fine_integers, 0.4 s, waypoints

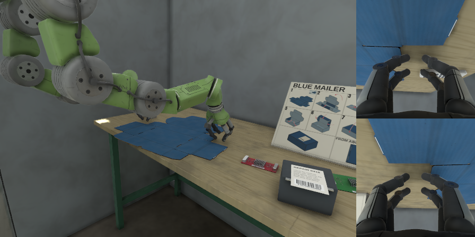R 689 -166 833, 45 7 -89, -17 99 0, 24, tips 18 -20 147, 18 20 146, -18 20 146, -18 -20 146. L 608 298 833, 44 8 -89, -17 98 0, 24, tips 18 20 147, 18 -20 146, -18 -20 146, -18 19 147. Base. Camera -53 -681 1165, 65 70 -28, 74 -68 1
68880,-16592,83279,-2243,26649,495,2369,1842,-1966,14673,1842,2003,14637,-1842,2001,14637,-1842,-2005,14639,60801,29842,83306,-2351,26674,557,2379,1842,2005,14656,1842,-1974,14618,-1842,-1974,14619,-1842,1949,14667,0,0,0

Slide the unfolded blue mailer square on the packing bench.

67512,-16867,82164,-2231,26687,523,2357,1842,-1964,14675,1842,2030,14645,-1842,2030,14646,-1842,-2033,14647,59987,29666,82138,-2346,26674,570,2387,1842,2038,14677,1842,-2003,14627,-1842,-2003,14627,-1842,1956,14629,19,7,1
